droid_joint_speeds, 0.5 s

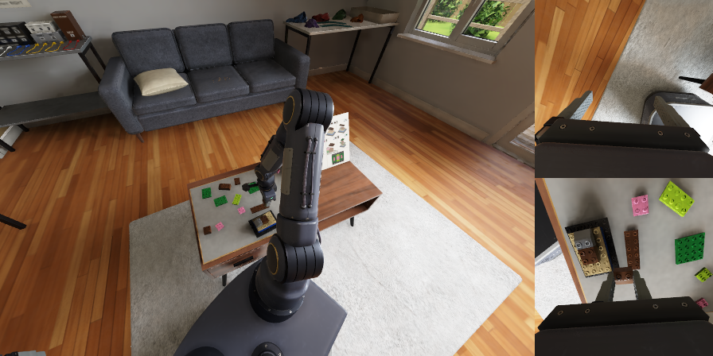R joints 35 30 -2 119 -39 24 -65, 329 -397 520, 1 0 -100, 89 -45 1, 30. L joints 27 29 -5 97 -21 46 -17, 421 437 597, 0 0 -100, 0 -100 0, 110. Torso joints 227. Base. Head -49 50. Camera 23 -58 1244, 42 -48 -77, -75 -66 0

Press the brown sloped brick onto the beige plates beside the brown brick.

[-0.16, 0.00, -0.29, 0.35, -0.35, -0.36, 0.16, 1.00, 0.00, 0.00, 0.00, 0.00, 0.00, 0.00, 0.00, 0.00, 0.000, 0.000, 0.000, 0.000, 0.00, 0.00]
